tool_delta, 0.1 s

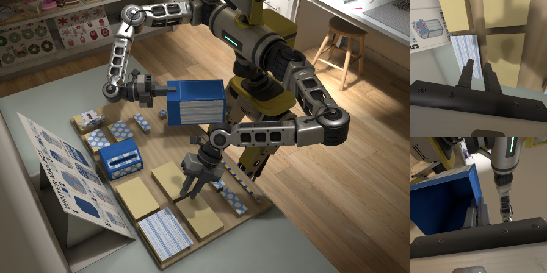R -98 822 1072, 100 0 7, 0 -100 0, 2. L -34 899 687, -43 86 -29, 86 48 15, 21. Base. Camera 1018, 1 70 72, 100 -2 0

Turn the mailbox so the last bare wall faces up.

R500499500500500500498 L478505547511497470500 B500500500
